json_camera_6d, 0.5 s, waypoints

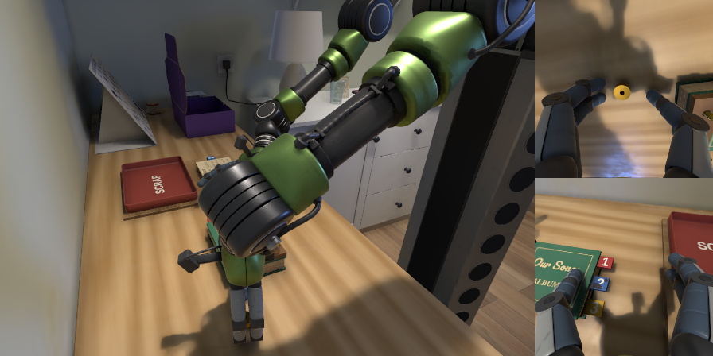R -104 47 693, -70 70 -14, -59 -47 66, 120, tips 0 -69 145, 12 68 147, -12 68 147. L -33 205 474, -1 91 42, -15 -41 90, 56, tips 0 40 144, 12 -33 146, -12 -33 146. Base. Camera 423, 2 -88 -47
{"right": {"position": [-0.104, 0.047, 0.693], "rotation": [-0.390, -0.546, -0.741, -0.593, -0.467, 0.656], "gripper": 0.120, "thumb": [0.000, -0.069, 0.145], "index": [0.012, 0.068, 0.147], "middle": [-0.012, 0.068, 0.147]}, "left": {"position": [-0.033, 0.205, 0.474], "rotation": [-0.989, 0.057, -0.140, -0.151, -0.412, 0.899], "gripper": 0.056, "thumb": [0.000, 0.040, 0.144], "index": [0.012, -0.033, 0.146], "middle": [-0.012, -0.033, 0.146]}, "base": [0.000, 0.000, 0.000]}

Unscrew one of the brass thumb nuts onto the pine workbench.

{"right": {"position": [-0.102, 0.055, 0.699], "rotation": [-0.378, -0.515, -0.770, -0.590, -0.506, 0.629], "gripper": 0.117, "thumb": [0.000, -0.066, 0.146], "index": [0.012, 0.068, 0.146], "middle": [-0.012, 0.068, 0.146]}, "left": {"position": [-0.034, 0.206, 0.475], "rotation": [-0.989, 0.056, -0.139, -0.150, -0.406, 0.902], "gripper": 0.050, "thumb": [0.000, 0.033, 0.146], "index": [0.012, -0.033, 0.146], "middle": [-0.012, -0.033, 0.146]}, "base": [0.000, 0.000, 0.000]}
